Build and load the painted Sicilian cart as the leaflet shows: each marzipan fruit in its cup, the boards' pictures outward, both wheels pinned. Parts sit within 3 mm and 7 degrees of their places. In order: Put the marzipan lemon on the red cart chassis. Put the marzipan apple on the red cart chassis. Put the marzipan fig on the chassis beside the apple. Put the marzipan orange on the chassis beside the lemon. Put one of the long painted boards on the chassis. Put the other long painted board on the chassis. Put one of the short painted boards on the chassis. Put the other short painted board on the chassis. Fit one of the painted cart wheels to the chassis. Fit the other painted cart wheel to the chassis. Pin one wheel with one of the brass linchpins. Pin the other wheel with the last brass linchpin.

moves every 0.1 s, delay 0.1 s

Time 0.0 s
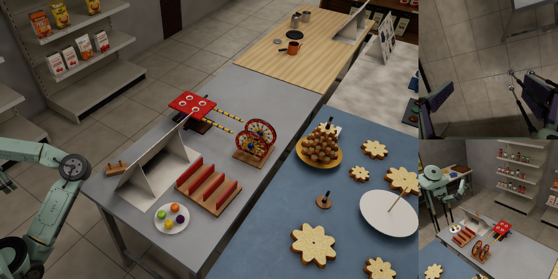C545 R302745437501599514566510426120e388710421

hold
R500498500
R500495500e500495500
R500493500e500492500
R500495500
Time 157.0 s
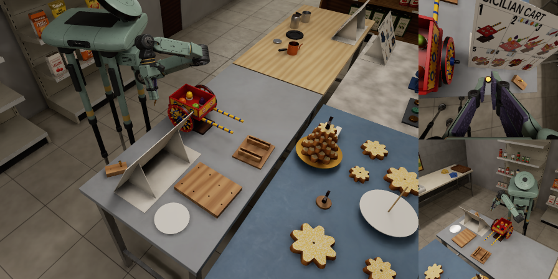C545 R446719546514590458445472421010e496708624

R541493541508514486500e500493556
R540495540509517485500e497497553
R541497541511520485500e493497557
R541498541512523486500e489499559
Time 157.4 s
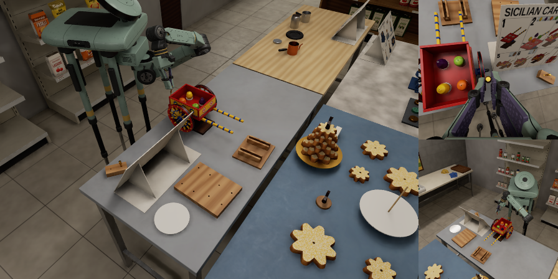C545 R464717563524590465423495436010e495706648

R540499540512525489500e487502557
R540501540511527491500e486508555
R540504541510529494500e485514554
R539507540508530498500e485518548
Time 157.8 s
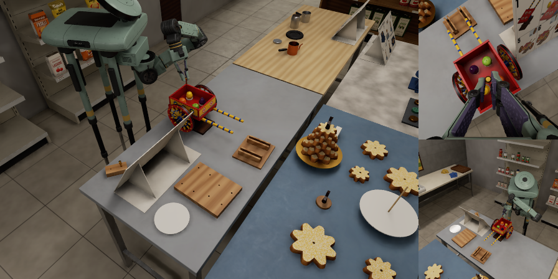C545 R481717581523592469405514471010e489710672

R539510539505531501500e485523544
R539513538502532504500e485524539
R537519536499531507500e486525533
R535524532496530508500e487524528
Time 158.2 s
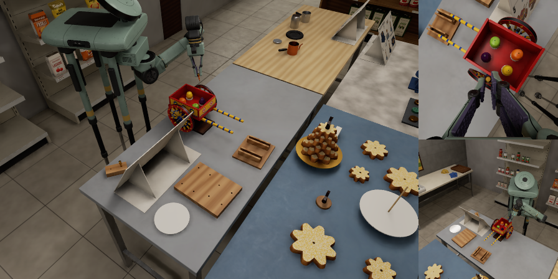C545 R497723597502594466402508517010e483720689

R529533526493527509500e489524523
R521538517492524509500e491519517
R511539507492519508500e495518511
R502534498493514505500e502524504
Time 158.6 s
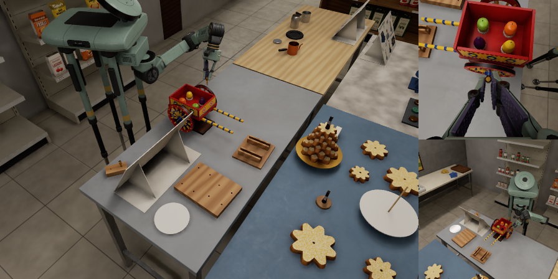C545 R506738605476588459413500549010e480730696

R497526494495509503500e505524500
R497517495497506502500e504517499
R498508497
hold
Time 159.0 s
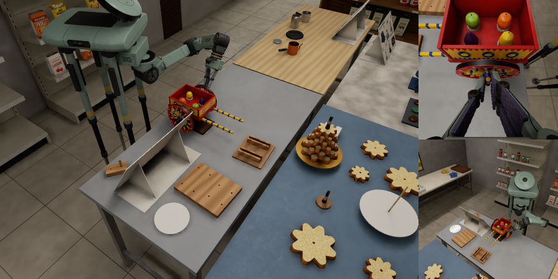C545 R505746603469585457419500558010e481737696

hold
hold
R500500499
R499502498
R499504498
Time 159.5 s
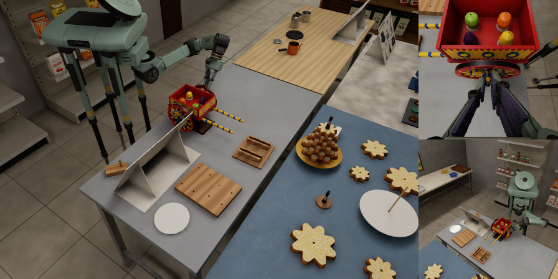C545 R505746602469585457418500558010e482737696

R499505498
R499505498
R499505499500500499500
R500505500
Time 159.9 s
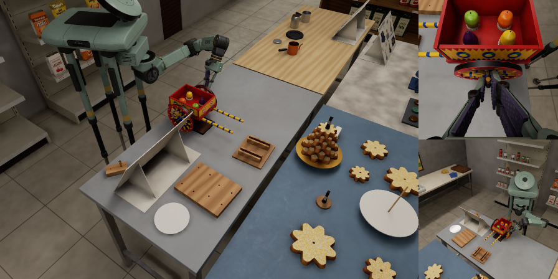C545 R505749601469585457418500558010e482738696

R500505501
R500505500
R500505500
R500505500499500499500
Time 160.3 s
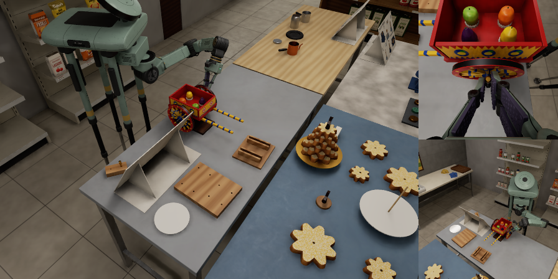C545 R505751602470585457418500558010e481740697

R500505500498500498500
R499505500498500497500
R500504501498500497500
R500503501498500497500
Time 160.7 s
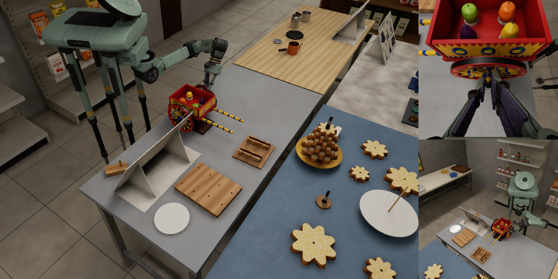C545 R504753602473585455418504558010e480742699

R500502500
hold
hold
R501500499500500500512
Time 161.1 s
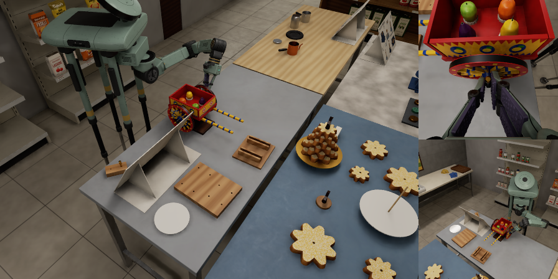C545 R504754602474585454419506558010e479743699

hold
hold
hold
hold
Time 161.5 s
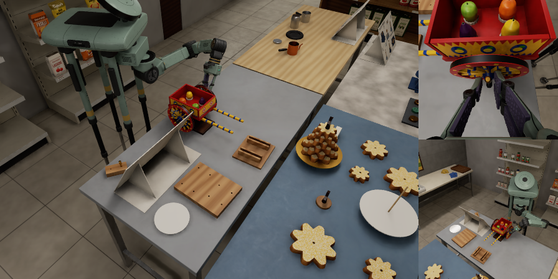C545 R505754602474585454419506558023e479743699

hold
hold
hold
R502494504
R504487508
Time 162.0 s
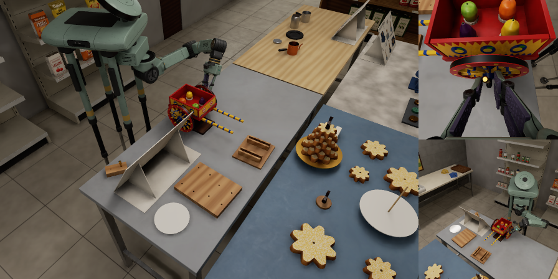C545 R505753602474585454419506558022e479743699

R505481510501500498500
R505479510502499496500
R505476507503498492500
R503474502505497487508
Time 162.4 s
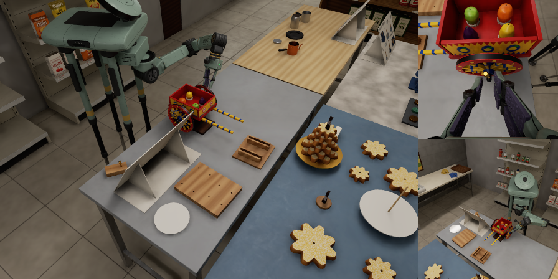C545 R507745606478587455418509557022e478736699

R500470493509496481500
R496468485511496476500
R492471476510495474500
R489476469509495474500
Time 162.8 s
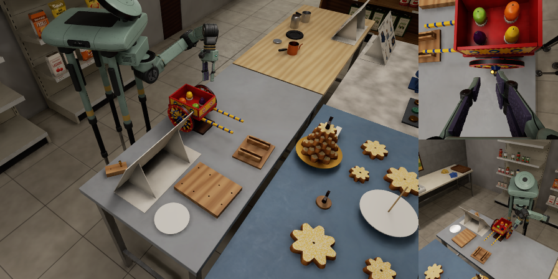C545 R506732602507594466420526555031e476717696

R488482469508496478500
R489486473506497483500e500467477
R492488480503498490500e508486479
R496490487501499495500e509494484
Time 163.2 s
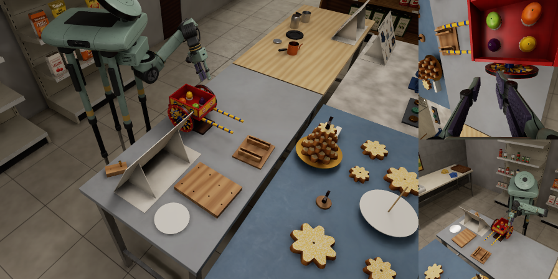C545 R502725590536590478427542554031e476703686

R498494493
hold
hold
hold
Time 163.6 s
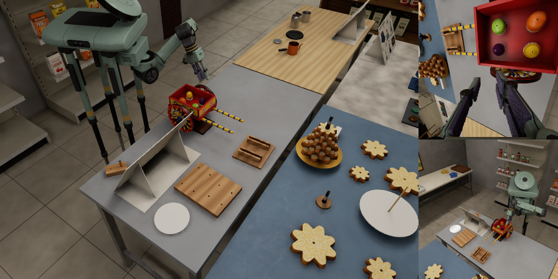C545 R501723587539590479428544554031e477702684

B499499500
B495495500
R500500500 B489489500
B482483500
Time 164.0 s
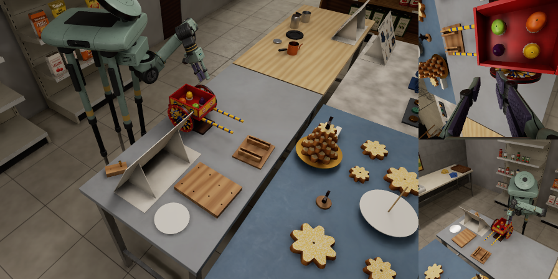C545 R500723586539590478428544554031e475702683

B476478500
B471473499
B467469499
B463465499
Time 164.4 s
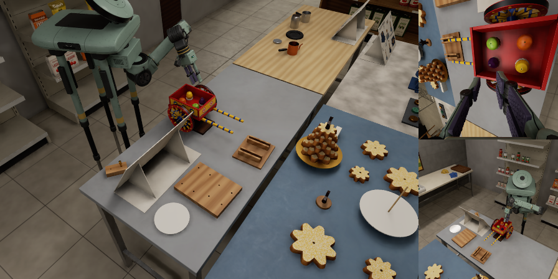C545 R487723578539590478428544554031e461702674

B460462500
B457459500
B455458500
B455458499
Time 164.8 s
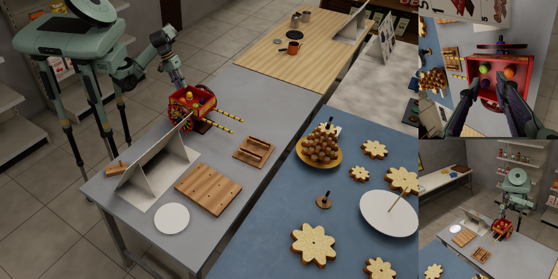C545 R467723565539590478428544554031e441702660

B454457499
B456458499
B457459499
B460463499
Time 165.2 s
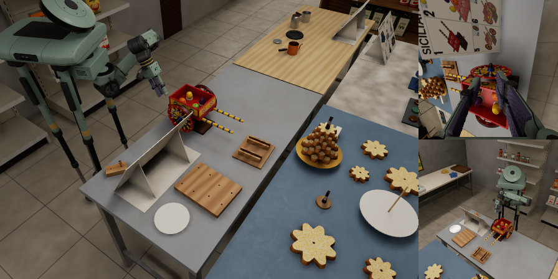C545 R444723550539590478429544554031e418702645

B464466500
B467469500
B471473500
B476478499
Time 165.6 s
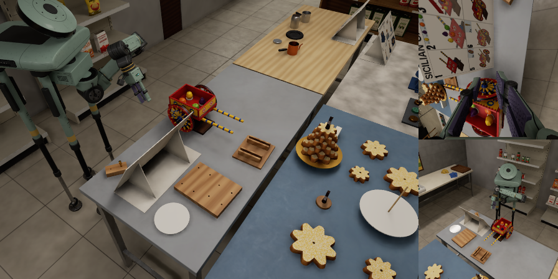C545 R426723538539590478429544554031e402702635

B483483500
B489489500
B494495500
hold
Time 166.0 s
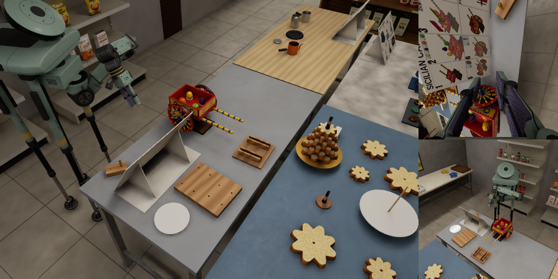C545 R418723533539590478429544555031e395702631

hold
hold
hold
hold
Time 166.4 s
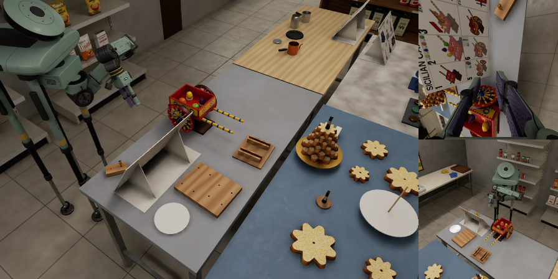C545 R418723534539590478429544554031e395702631

hold
R498504495499498501500
R495509489497495502500e510506492
R492516483494492503500e517513488
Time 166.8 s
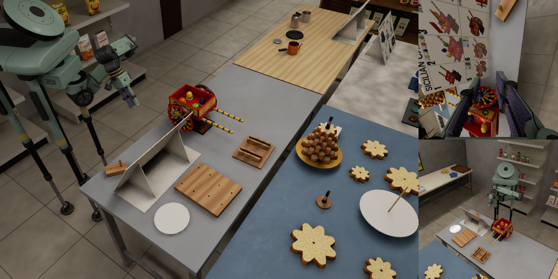C545 R417725531538590478426544551030e397703629

R491521478492488504500e514508487
R488525472489483507500e516508483
R485528468487478510500e520512478
R485532465485474512500e523517473
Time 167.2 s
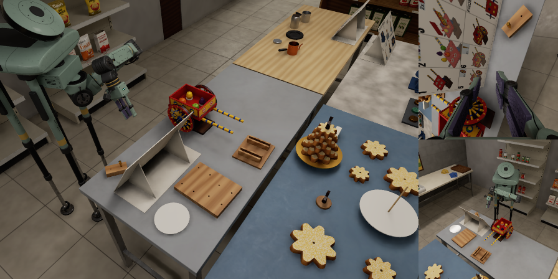C545 R412735520535590473412542524030e405707621

R484534463484471513500e522517471
R483534462483470513500e517512472
R483535461483470514500e513507474
R484533464483473513500e510505476
